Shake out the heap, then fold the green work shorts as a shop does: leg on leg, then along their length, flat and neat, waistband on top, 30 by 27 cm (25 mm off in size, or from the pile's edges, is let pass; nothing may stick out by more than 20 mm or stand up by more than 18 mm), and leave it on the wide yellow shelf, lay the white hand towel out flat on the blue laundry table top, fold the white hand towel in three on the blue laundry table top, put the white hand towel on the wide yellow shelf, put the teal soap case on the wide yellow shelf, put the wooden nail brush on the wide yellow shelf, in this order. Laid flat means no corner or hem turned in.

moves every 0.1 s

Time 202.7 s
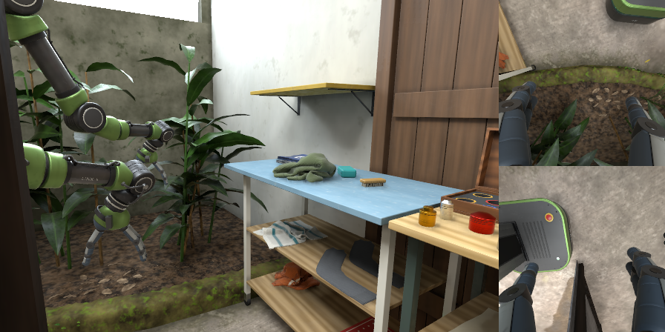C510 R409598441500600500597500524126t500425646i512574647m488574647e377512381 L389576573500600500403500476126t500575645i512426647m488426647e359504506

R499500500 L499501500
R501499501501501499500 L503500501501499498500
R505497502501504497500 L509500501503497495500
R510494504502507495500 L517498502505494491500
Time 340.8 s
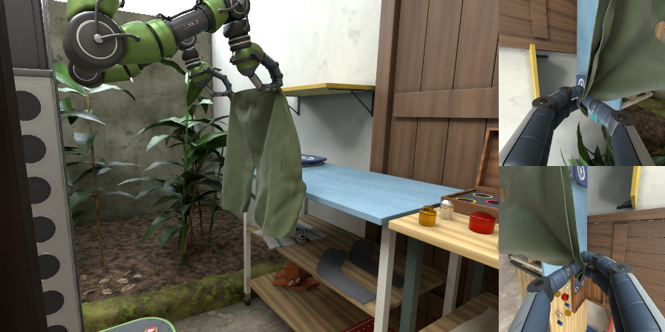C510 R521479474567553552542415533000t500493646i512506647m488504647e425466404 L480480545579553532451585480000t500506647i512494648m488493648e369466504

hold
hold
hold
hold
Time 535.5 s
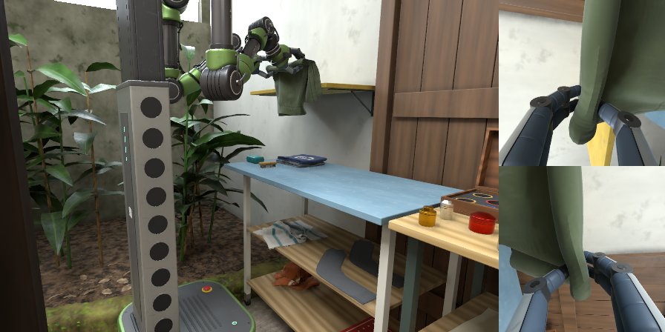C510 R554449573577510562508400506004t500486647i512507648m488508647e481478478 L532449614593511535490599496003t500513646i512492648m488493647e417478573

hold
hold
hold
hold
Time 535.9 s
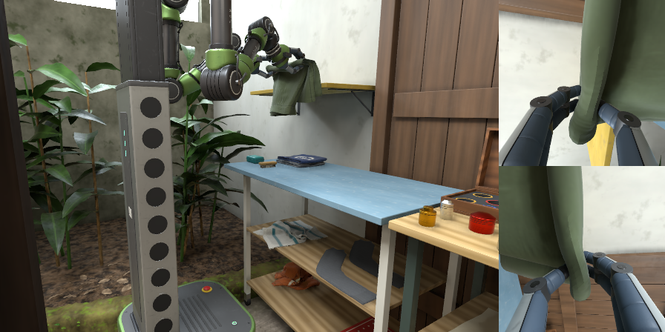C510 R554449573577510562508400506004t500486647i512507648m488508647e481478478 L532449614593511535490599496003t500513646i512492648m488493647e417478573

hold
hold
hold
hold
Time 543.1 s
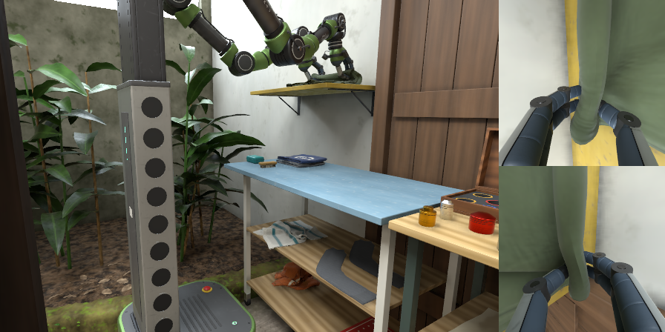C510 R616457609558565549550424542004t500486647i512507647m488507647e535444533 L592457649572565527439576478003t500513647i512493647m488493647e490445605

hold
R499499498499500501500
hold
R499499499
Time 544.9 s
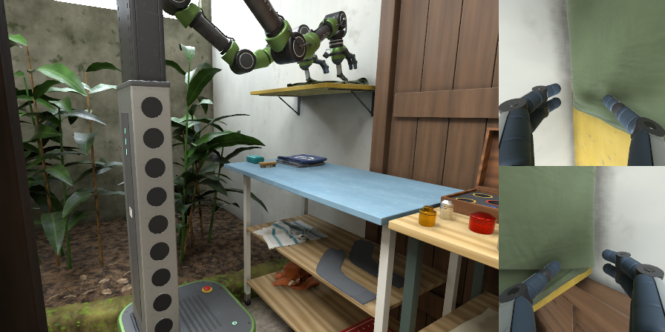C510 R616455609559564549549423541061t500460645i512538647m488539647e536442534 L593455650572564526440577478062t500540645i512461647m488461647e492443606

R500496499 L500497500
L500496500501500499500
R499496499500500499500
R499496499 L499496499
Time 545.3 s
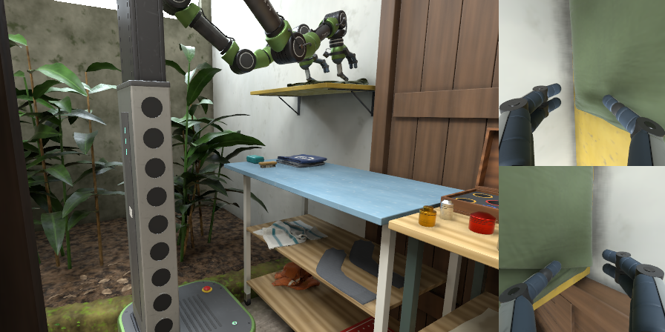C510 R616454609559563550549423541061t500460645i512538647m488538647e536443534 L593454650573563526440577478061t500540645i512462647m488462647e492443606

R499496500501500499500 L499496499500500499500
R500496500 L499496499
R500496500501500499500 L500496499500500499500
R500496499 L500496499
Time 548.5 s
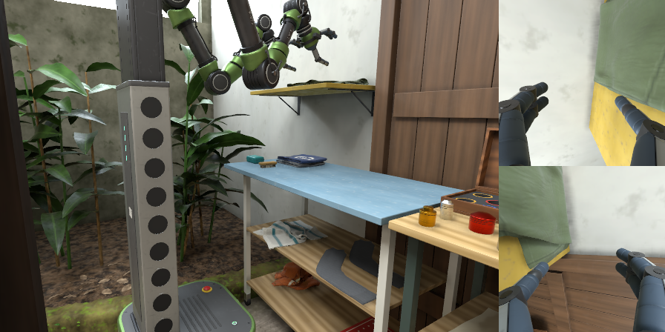C510 R587434588580528554523404516100t500441645i512558647m488558647e511467517 L559433636586528542475596488099t500559645i512443647m488443647e465468593

hold
L498499498
hold
hold
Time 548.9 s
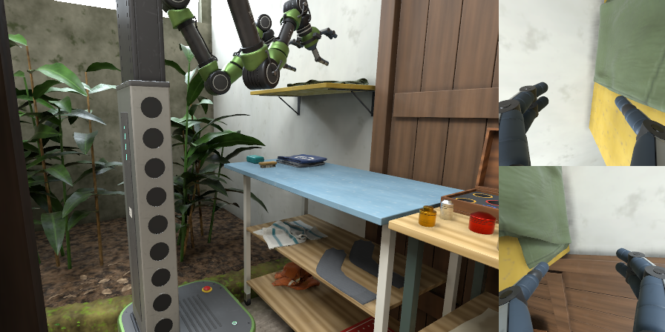C510 R586433587580528554523404516100t500441645i512558647m488558647e511467517 L559433635586528542475596488099t500559645i512443647m488443647e465468593

R502500502502502502500t500504500i500496500m500497500 L503500500497498499500t500496500i500503500m500504500
R506501505505504505500t500512500i500489500m500489500 L508501501494496499500t500488500i500511500m500511500
R511502508507507509500t500512500i500489500 L515502502489493498500t500488500m500511500
R515503510509510512500t500512500i500489500m500489500 L519503504486491498500t500488500i500511500m500511500
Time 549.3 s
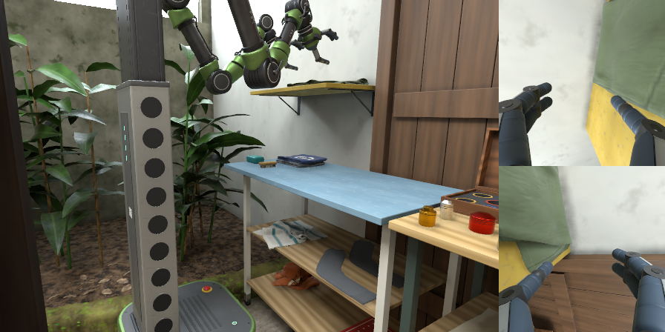C510 R588434589580529552528405510083t500450645i512550647m488550647e513466518 L561434636585530544477595480082t500550646i512450647m488451647e467467593

R517503511510511513500t500512500i500488500m500489500 L521502504484489498500t500488500i500511500m500512500
R517503512511512513500t500512500i500488500m500489500 L521503504483488498500t500488500i500512500m500512500
R516503512511511514500t500512500i500488500m500488500 L521503504483488498500t500488500i500512500m500512500
R516503512511511514500t500512500i500488500m500488500 L521503504483488497500t500488500i500512500m500512500
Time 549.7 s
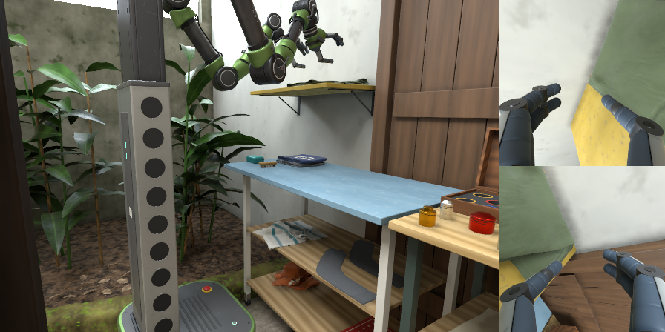C510 R595435594582537544544410494057t500463646i512537647m488538647e518462522 L569435638579537549484590459056t500537646i512463647m488463647e474462596

R516503511511511514500t500512500i500488500m500488500 L521503504483489497500t500488500i500512500m500512500
R516503511511512513500t500511500i500488500m500488500 L520503504483489497500t500489500i500513500m500512500
R516504511511512514500t500505500i500494500m500493500 L520503504483489497500t500496499i500504499m500503499
R516503512511511514500t500504500i500494500m500494500 L520504504483489497500t500488496i500510497m500510497
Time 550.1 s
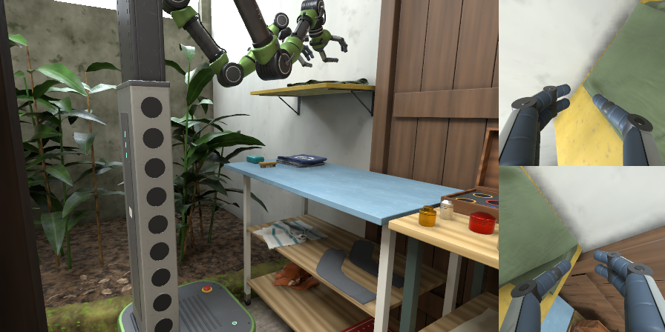C510 R601437598581545538556421475032t500476646i512525647m488525647e523458526 L577437640573545551494579439031t500524645i512476647m488476647e479458598

R515504511511511514500i500498499m500498499 L519504504483489498500t500497499i500503499m500502499
R516504511511511513500t500507498i500495498m500495498 L519504505483488497500t500491497i500508498m500508498
R517504512511511513500t500502499i500498499m500498499 L520504505482488497500t500503502i500500501m500500501
R519505513511511514500t500504498i500496499m500496499 L523505505482488497500t500498500i500501500m500501500
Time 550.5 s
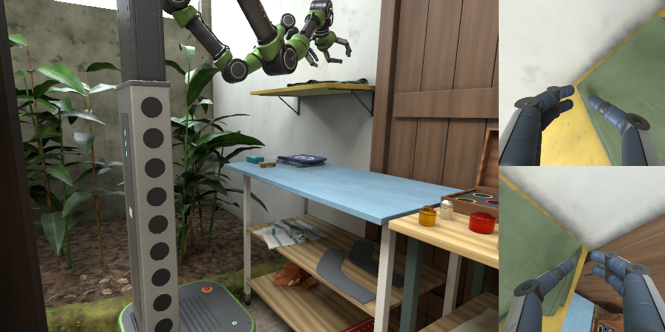C510 R607439602577554534563435457023t500480644i512521645m488521646e528453528 L584439642567554551506565424019t500517643i512481645m488481645e484453601

R523506516511512514500t500499501i500501501m500501501 L528507506483489497500t500505502i500497501m500497501
R526509518511512514500t500502500i500499500m500499500 L532509507483489497500i500498501m500499501
R528510520511511513500t500497501i500501501m500501501 L534510508483489497500m500499501
R528510520511511513500i500501501 L534510509483489497500
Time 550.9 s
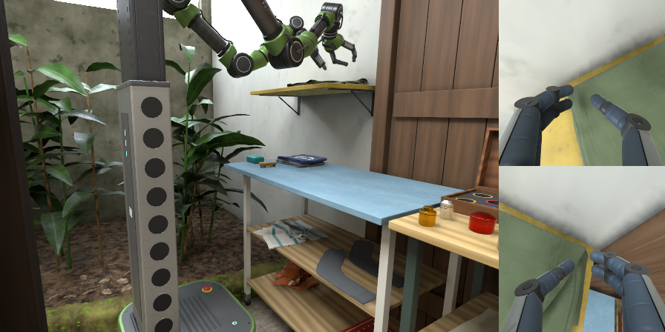C510 R616443609572562530565454440022t500481645i512520646m488521646e534447531 L595443644562562548519547414025t500522645i512479646m488479646e490446604

R526510518511511513500t500497501 L531510508483489497500
R523510516511511513500 L527510507483489497500
R519511513510511513500 L522511506484489497500
R516513510510510512500 L518513506486490498500
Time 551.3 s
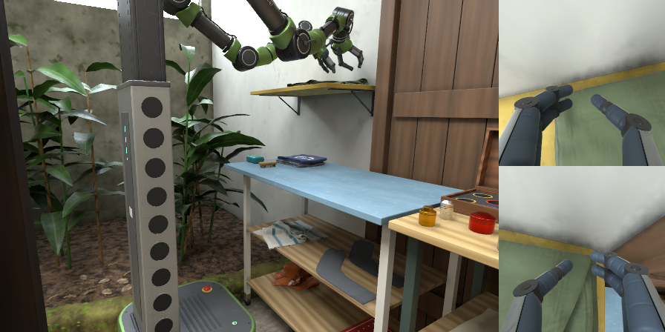C510 R625447615565570529562473427026t500478646i512521647m488521647e540439533 L606447647557570542533527410026t500522645i512479646m488479646e495439607

R513517508 L514517506490493498500
R511520506 L511519506495497499500
R506514504501501501500 L506515504
R502507501
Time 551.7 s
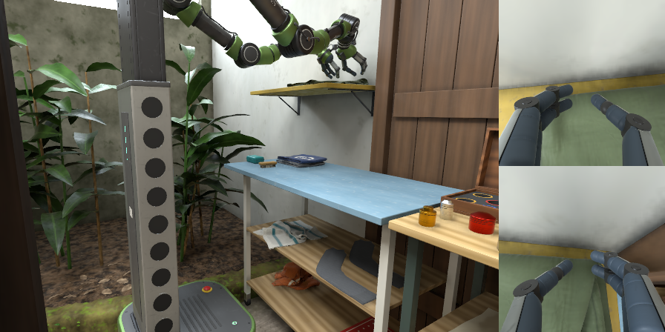C510 R629453618562573529559481422026t500478646i512521647m488521647e543437533 L610453649556573539539519410026t500522645i512479646m488479646e497435609

hold
hold
hold
hold
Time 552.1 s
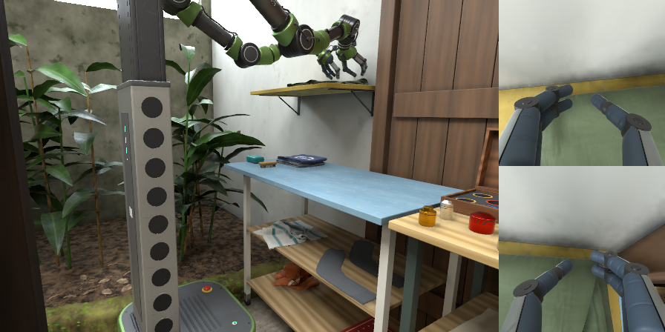C510 R629454618562573529559481422026t500478646i512521647m488521647e543437533 L610454650556573539538519410026t500522645i512479646m488479646e497435609

hold
R499502499 L499502499
R499505499 L499505499
R499509499 L498509499
R499511500 L498512499
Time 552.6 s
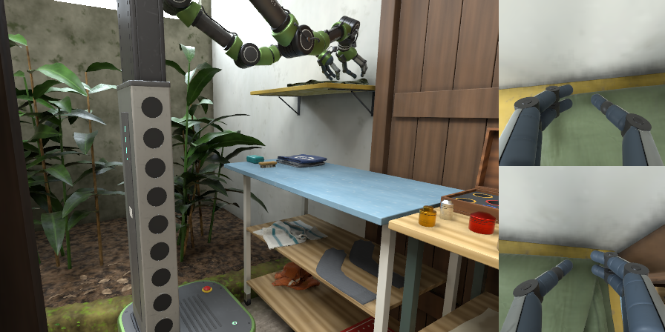C510 R630456618562573529559481422026t500478646i512521647m488521647e542437533 L611455650556573539538519410026t500522645i512479646m488479646e497436609

R499513500500499499500 L498514499
R499514500 L499514499
R500512499 L499512499
R499509499 L499508499
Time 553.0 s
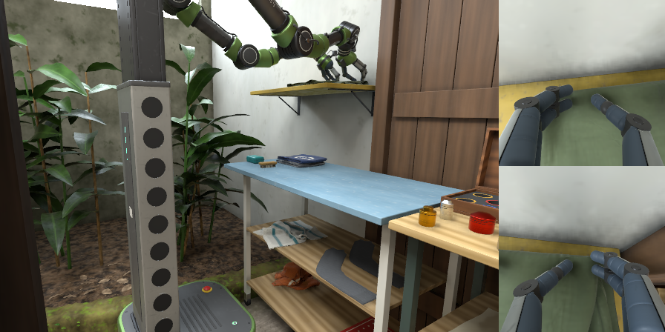C510 R630460618562572530560481422026t500478646i512521647m488521647e542438533 L611461650556573539538519410026t500522645i512479646m488479646e496437608

R499505499 L498505499
hold
Lt500500501
hold
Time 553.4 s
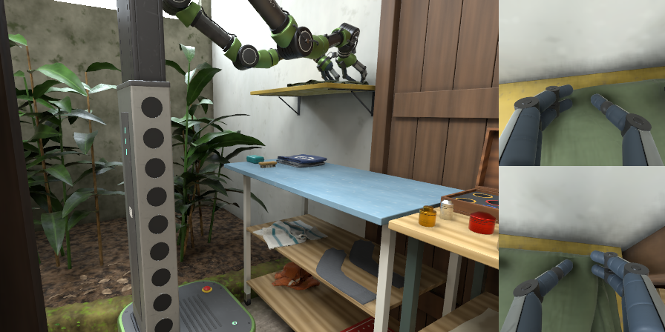C510 R630462618562572530560481422026t500478646i512521647m488521647e542439532 L610462649556573539538519410026t500522645i512479646m488479646e495438608

Rm500499500
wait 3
R499500499 L499501500t500501500
R499501499 Lm500500501
R499502499 L499502500
R499502499 L499502499
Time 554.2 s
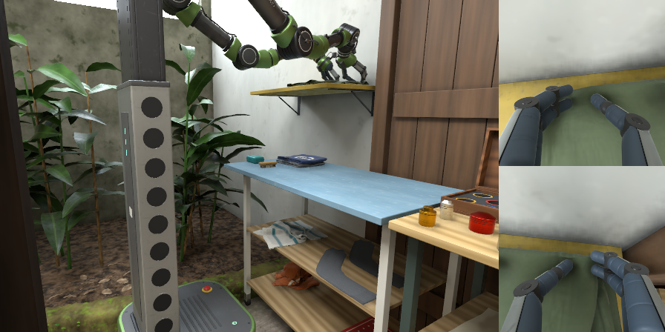C510 R630462618562572530560481422026t500478646i512521647m488521646e542439532 L610462650556573539538519410026t500522646i512479646m488479647e495438608

R499502499 L499503499
R499503499 L500503499
L500503500t500501500
R499503499 L500503500m500499500
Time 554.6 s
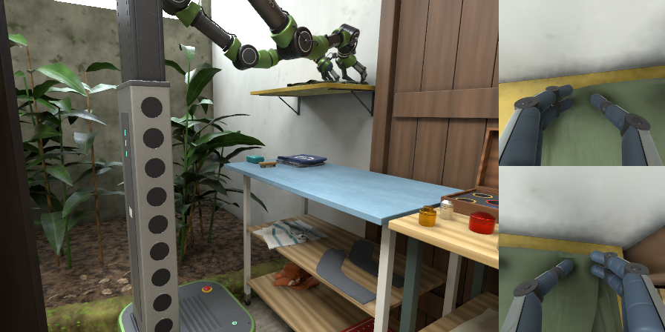C510 R630463618562572530560481422026t500478646i512521647m488521646e541439532 L610463649556573539538519410025t500522645i512479646m488479647e495438608

R499503499499501501500 L499504500
R499504499
R499504499m500500501 L499504500m500499500
R500505499 L500504500t500502501
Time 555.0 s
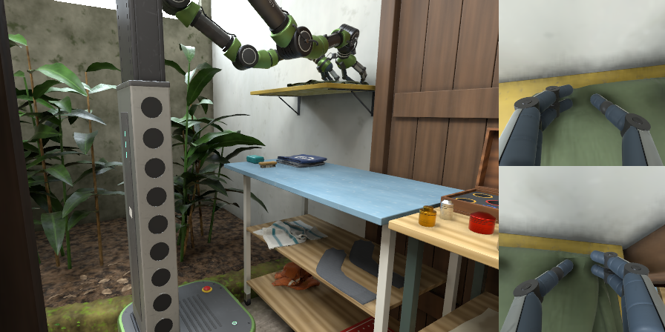C510 R630463618562573529559481422026t500478645i512521647m488521647e542439532 L610463649556573539538519410025t500521645i512479646m488479646e495438608

R500505499t500499500 L500505500
R500506499 L500505500
Rt500499500m500501500 L500506500
R500507499 L500507500
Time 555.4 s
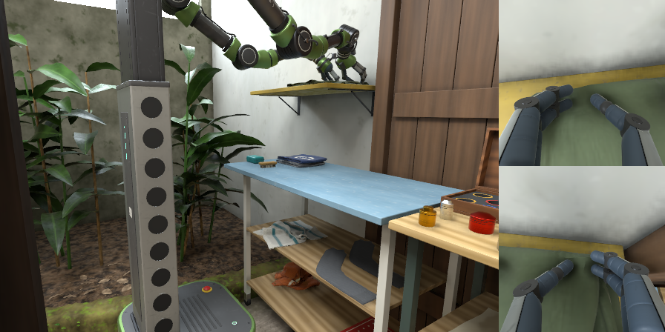C510 R630463618562573529559481421025t500479645i512521647m488521647e542439532 L610463649556573539538519410025t500521645i512479646m488479646e495438608

R500507499m500501499
R500508499t500498501 L499507500t500503501
R500500499 L500500500
hold
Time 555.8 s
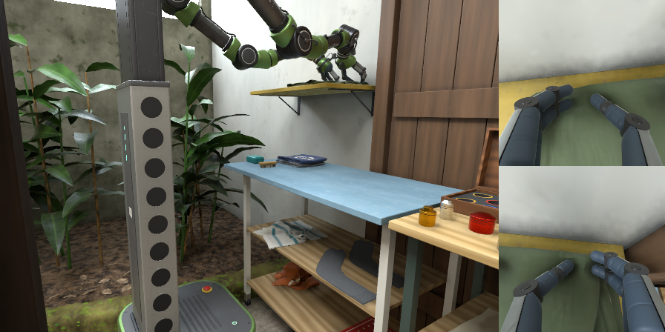C510 R630463618562573529559481421026t500479645i512521647m488522646e542439532 L610463649556573539538519410026t500522646i512479646m488479646e495438608

R501500499499500500500t500497501
L500501499500500500500m500499501
L499501499
Rt500498501m500500501 Lt500503500
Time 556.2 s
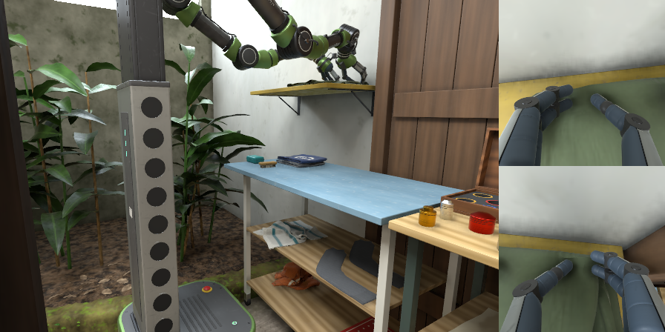C510 R630463618562573529559481422027t500478645i512521647m488521646e542439532 L610463649556573539538519410026t500522646i512479646m488479647e495438608

R499502499
R499504498 L499503500
R499505498m500499500 L499504499t500503501
R498506498 L499505499
L499505499
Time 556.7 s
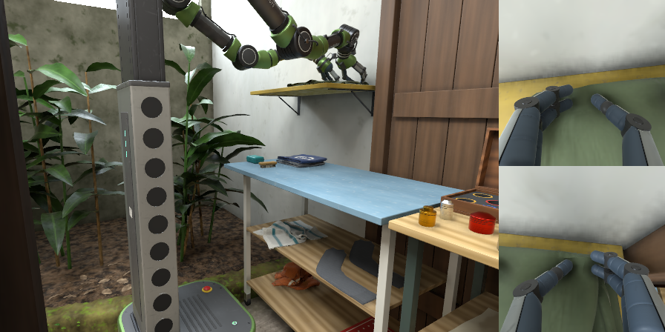C510 R630463618562572529559481421026t500478646i512521647m488521647e541439532 L610463649556572540538519410026t500522645i512479646m488479647e495438608

R499506499t500499501 Lm500498501
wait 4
Lm500498500
R499506498498500501500
Rt500497501
hold
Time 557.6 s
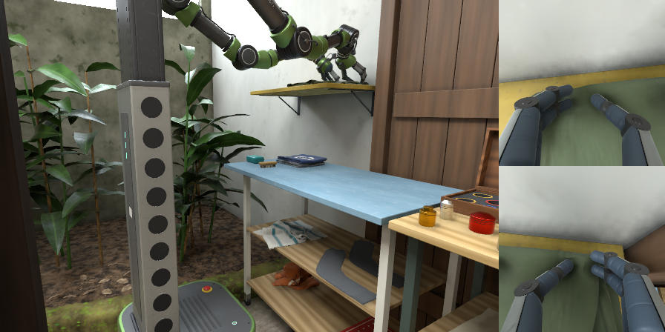C510 R630463618562573529559481421026t500478646i512521647m488521647e541439532 L610463649557572540538519410026t500522645i512479646m488479646e495438608

Lm500498501
Rt500497500
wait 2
R500495499 L499494500499500501500
R500484499 L499483500
R500475499 L500474500499499501500m500498501
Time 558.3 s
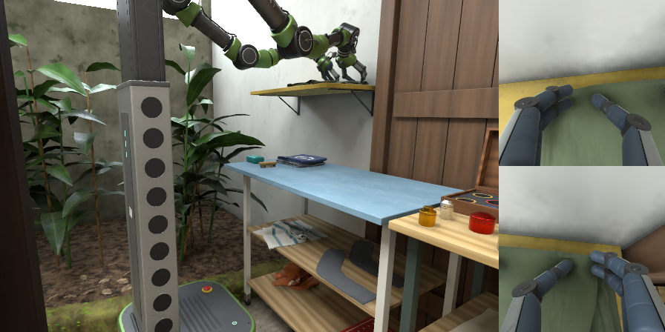C510 R630461618562573529559481422028t500476645i512521647m488521647e542438533 L610461650556573539538519410028t500524646i512479646m488478647e495438608

R500470500 L500470500t500502501
R499477499t500501500 L498477499t500499500m500501500
Rt500502500 Lt500498499
Lt500497499
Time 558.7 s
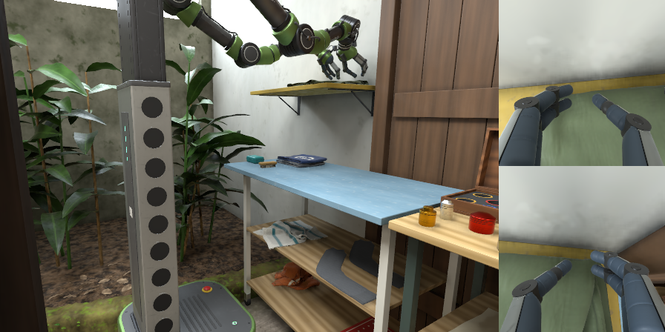C510 R630454618562573528559480422027t500477646i512521647m488521647e543436534 L610454650555574539539519410028t500523646i512479646m488478647e497435609

R499498499 L499498499
hold
hold
hold
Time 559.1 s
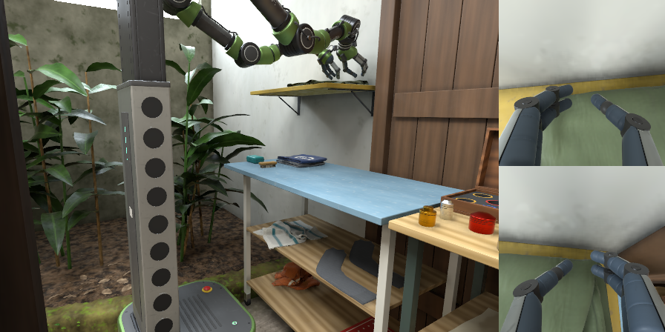C510 R630454618562573528559480422026t500478646i512521647m488521647e543436534 L611454650555574539539519410026t500522645i512479646m488478647e497435609

R495498503 L496499502
R492498508 L493498506
R488497516 L489498511
R486497521 L487497515500501500500
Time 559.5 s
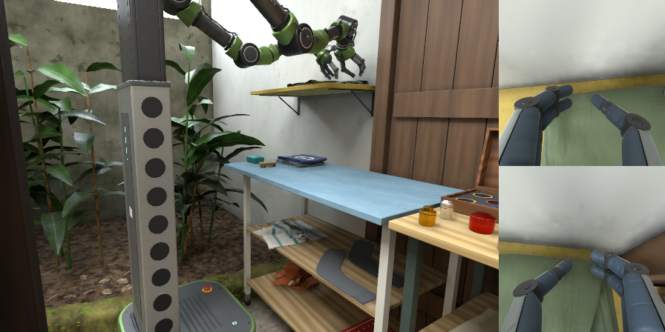C510 R628454621562573528559480422026t500478646i512521647m488521647e542435535 L608453652555574539539519410026t500522645i512479646m488478647e496435610

R484496525 L486497518
R483497525 L486497519
R485498523 L486500517
R486502520501499500500 L487503514
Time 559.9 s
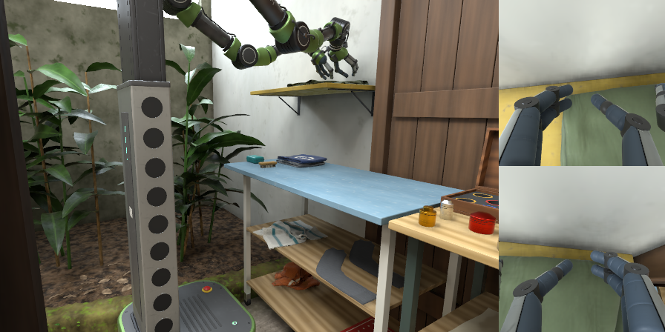C510 R623453630562573528559480422026t500478646i512521647m488521647e540432540 L605453658556574539538519409026t500522645i512479646m488478647e494436613

R491511512 L491511509
R494520505 L495519503501500499500
R498522499 L498522499
R499519498 L499518498
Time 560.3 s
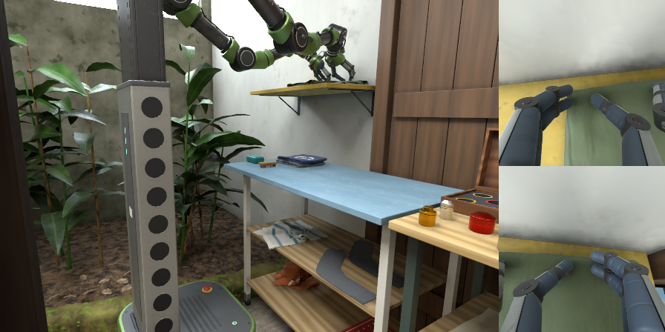C510 R621459633562573529560481422026t500478646i512521647m488521647e539433541 L602459661556573539538519410026t500522645i512479646m488478647e492439614

R499510498 L500511498500500500500
hold
hold
Rm500501500 Lm500501499
hold
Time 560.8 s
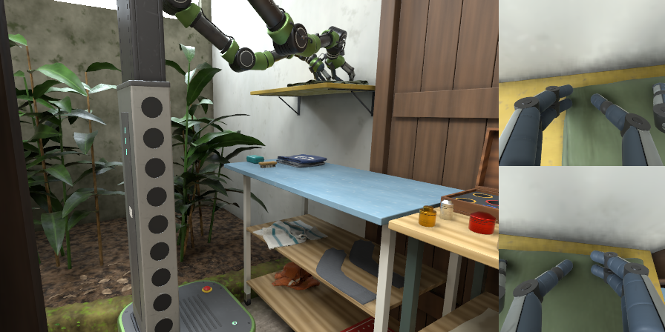C510 R621461633562573529560481422026t500478646i512521647m488521647e538434541 L603462661556573539538519410026t500522645i512479646m488479646e491439613

hold
hold
R500499498
R500499497
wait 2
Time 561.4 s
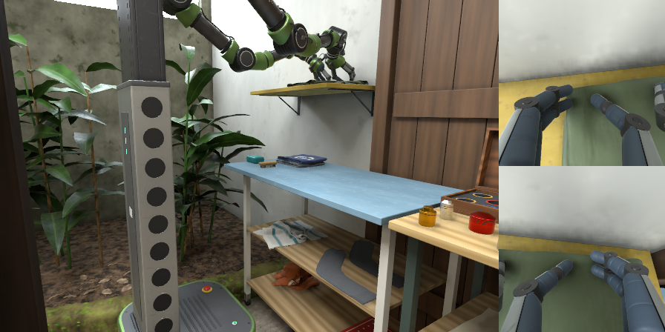C510 R621461633562573529560481422026t500478646i512521647m488521646e539434540 L603461661556573539538519410026t500522645i512479646m488479646e491439613

hold
R499501499 L499500499
R499503499 L499502499
R499504499500501500500 L499503499
R499504499 L499503498
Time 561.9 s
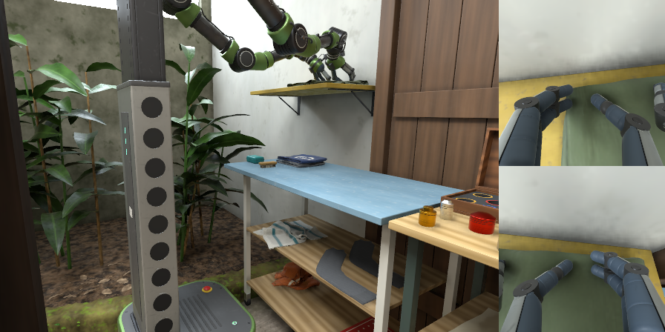C510 R621462633562573529559481422026t500478646i512521647m488521646e538434540 L603462661556573539538519410026t500522645i512479646m488479646e491440613

R499504499 L499503498
R500504499 L499504498
R500505499 L499504499
R500506499 L500504499m500500501
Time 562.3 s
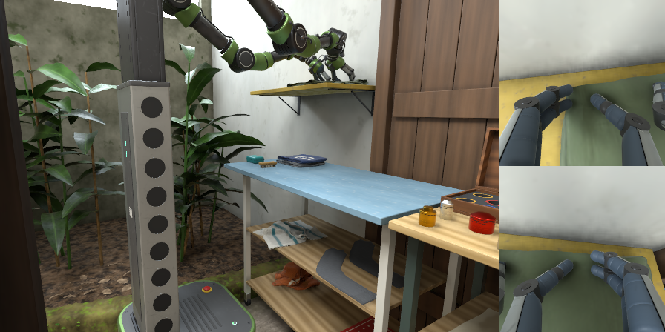C510 R621463633562573529559481422025t500478645i512521647m488520646e538434541 L602463661556573539538519410025t500521645i512479646m488479646e491440613

Lt500501500
R500505498m500502501
hold
Lt500502501
hold
Rt500498501
Lt500502501m500501499
Rm500503502
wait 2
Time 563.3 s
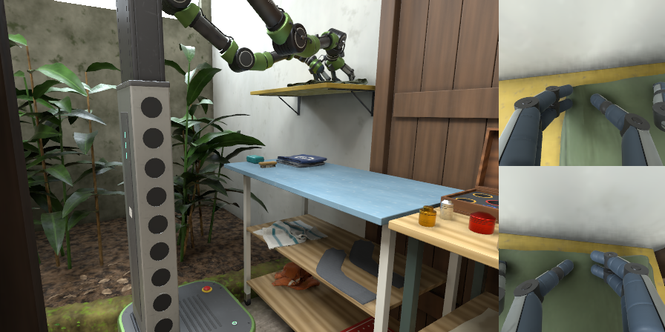C510 R621463633562573529559481421025t500479645i512521647m488520647e538434540 L602463661556573539538519410025t500522646i512479646m488479646e491440613

R501494498t500497501m500503501 L500492499501500501500t500503501
R502484498 L500481499
R502475498 L501472499
R501470498 L500469499t500501500
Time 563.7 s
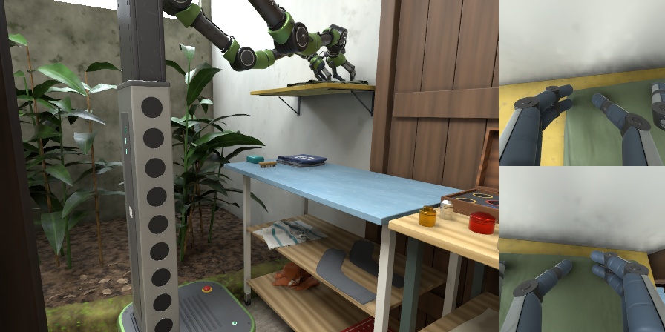C510 R622458633562573529559481422029t500476646i512521647m488523648e539433541 L603458661556573539538519410028t500524646i512479646m488479646e492438613

R499477498t500501500m500500499 L499477499t500499499
Rt500502499m500498499 Lt500498499m500499500
L498495499
hold
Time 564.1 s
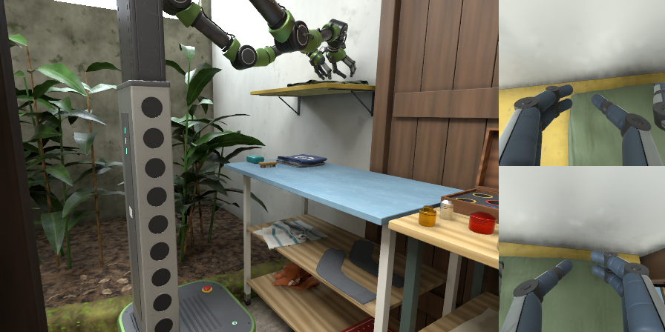C510 R622454633562573529559481422026t500478645i512521647m488521647e540431541 L603453661556573539538520410027t500523645i512479646m488479646e493437614

hold
hold
hold
R493492492501500499500t500495500i500504500m500504500 L492492493500499498500t500505500i500496500m500496500
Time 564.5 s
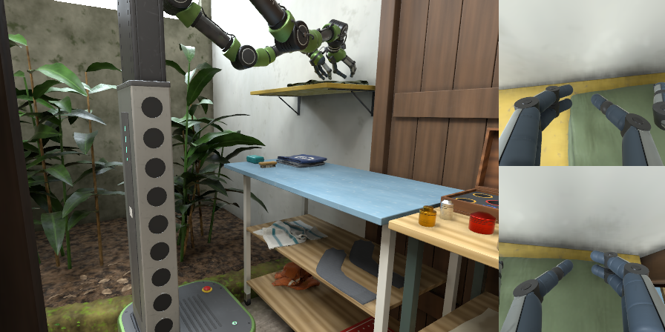C510 R622454633562573529559481422026t500478645i512521647m488521647e540431542 L603453661556573539538520410027t500522645i512479646m488479646e493437614

R486485484503500498500t500487500i500512500m500512500 L485485488499499496500t500513500i500487500m500487500
R477475472506500497500t500479500i500520500m500520500 L475475480499500493500t500521500i500479500m500479500
R471467464509500497500t500482500i500518500m500518500 L468468475498500491500
R468463459510500497500 L464464472498500490500
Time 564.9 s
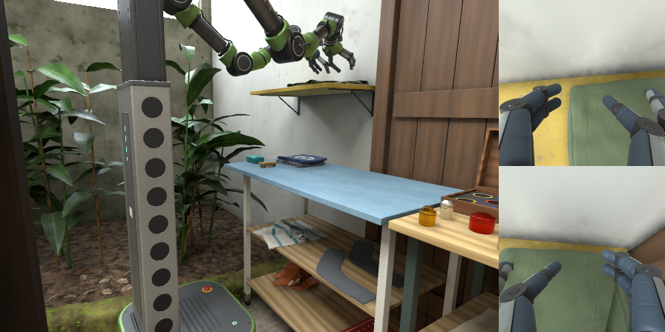C510 R614445624564569534559485420063t500459646i512539647m488539647e535441536 L595445654562569539540515410064t500541646i512460647m488460647e488444611

R467462458511500497500 L463463471498500489500
R468463458510501496500 L463464471498500489500
R502503504499500500500 L499500499500500500500
Rm500501500
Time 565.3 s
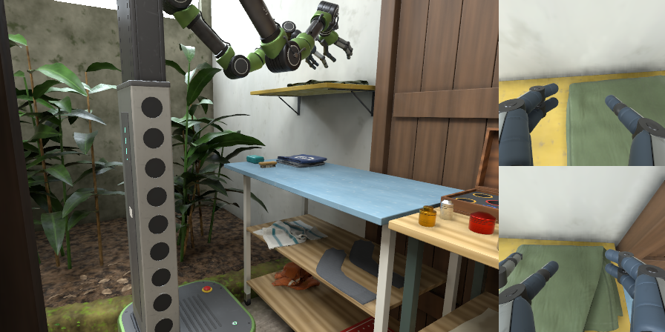C510 R609438617566565539558489419069t500456645i512542647m488542647e531451529 L592440651565566538541513410069t500544645i512458646m488457646e485448610

hold
hold
hold
R499498493498498498500t500503500i500497500m500497500 L498498496503502501500t500497500i500503500m500504500
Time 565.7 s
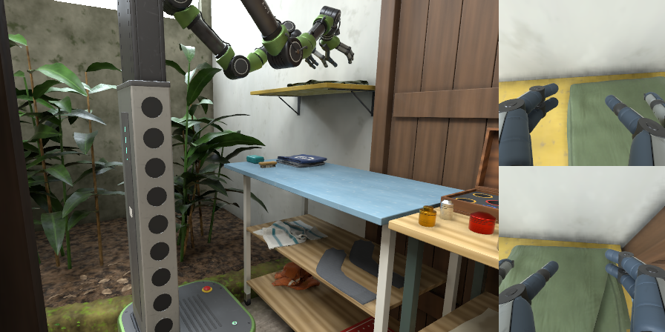C510 R611441620565566537559487420069t500456645i512542647m488543647e533447532 L591440652565566538541513410069t500544645i512458646m488457646e485448610

R501499489496497496500t500505500i500495500m500495500 L499499494506503501500t500495500i500505500m500505500
R501499484493494492500 L498499491510506502500m500505500
R501499481491493489500t500505500i500495500m500495500 L498500489513507503500t500495500i500505500m500505500
R500499478490491488500t500505500i500495500m500495500 L495500487516509503500t500495500i500505500m500505500
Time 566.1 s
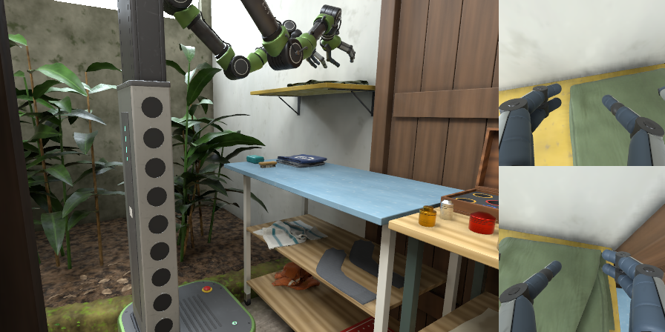C510 R612441615569563536562475426058t500462645i512537647m488537647e532448531 L591440649566563542534525409058t500538645i512463646m488463646e485449608

R498498478490491488500t500501500i500499500m500499500 L493499486517509503500t500499500i500501500m500501500
R496498477490491488500t500506499i500495499m500495499 L491500486517509503500t500494499i500505500m500505500
R492497477489491487500t500502500i500498500m500497500 L488499486516509503500t500498500i500503500m500502500
R489495478489491487500t500506499i500495499m500495499 L485497486516509503500t500494500i500504500m500504500
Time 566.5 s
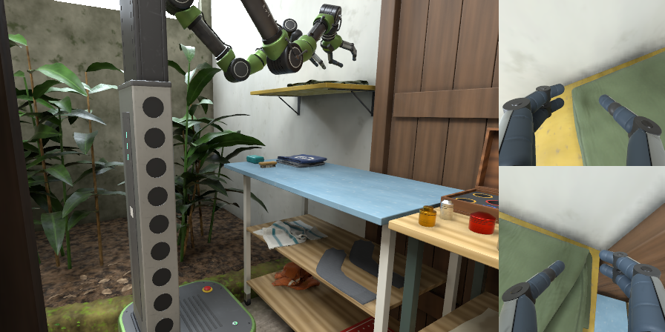C510 R613441609573558537565459436051t500466645i512534646m488534646e531452527 L591440646568557546524542412051t500534645i512466647m488466646e484452605

R495496501503502502500t500511498i500491499m500491499 L495497499497498499500t500489498i500509499m500509499
Rt500515497i500488498m500488498 L497497501t500484497i500512498m500512498
Lt500487497m500511498
Lt500493498
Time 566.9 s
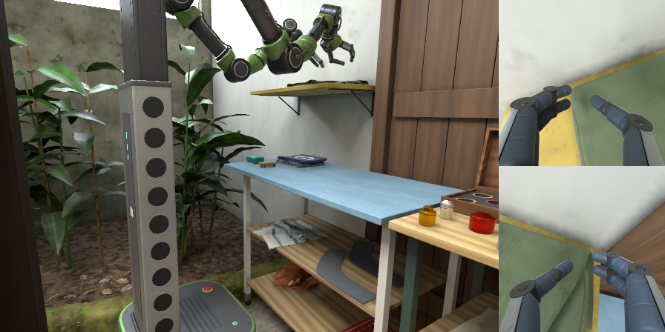C510 R612441609572558537565462434026t500480642i512523645m488522645e531452528 L591440646568558545525540412025t500519643i512477645m488478645e484452605

Lt500498499
R496497499500500500500 L497497499m500501500
L500498500
L503499500
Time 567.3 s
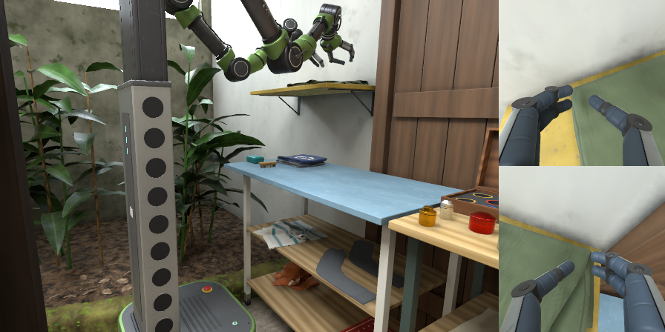C510 R612441609572559537565462434023t500481642i512521645m488521645e531451528 L591440646568558545526539412022t500518642i512479645m488479644e484451605

L505499501
hold
Rt500487503i500510502m500510502 L496499499t500513504i500491502m500490502
Rt500485503i500512502m500512502 Lt500516504i500488502m500488502
